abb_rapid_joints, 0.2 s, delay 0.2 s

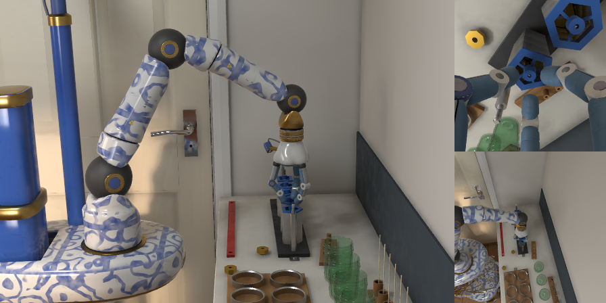R joints -23 23 -15 99 6 59 -2, 506 84 133, -1 -2 -100, 99 14 -1, 25, tips 0 -21 146, 18 10 146, -18 10 146. Torso joints 463. Base. Camera 361 -1640 720, -1 97 -26, 100 0 -3
MoveAbsJ [-23.4,22.8,-15.4,99.2,5.6,59.4,-1.6], vmax, fine, tool0;
g_MoveTo 24.8;
Set_thumb [0.0,-20.5,146.3];
Set_index [17.7,9.7,146.0];
Set_middle [-17.8,10.3,146.5];
Set_torso [463.3];
Set_base [0.0,0.0,0.0];

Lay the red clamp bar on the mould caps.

g_MoveTo 132.7;
Set_thumb [0.0,-79.8,147.3];
Set_index [67.2,39.1,147.8];
Set_middle [-69.3,40.0,147.3];
Set_base [0.1,0.2,0.0];
